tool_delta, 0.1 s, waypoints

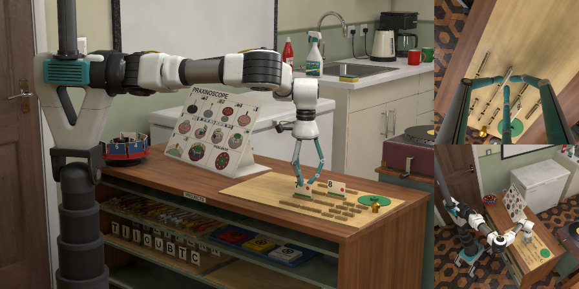R 271 657 2094, 0 100 0, 65 0 76, 17, tips 0 -15 199, 13 8 199, -13 8 199. Base. Camera 1543, 0 25 97, 100 0 0

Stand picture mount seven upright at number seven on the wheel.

R501500507500500500501t500500500i500500500m500500500 B500500500
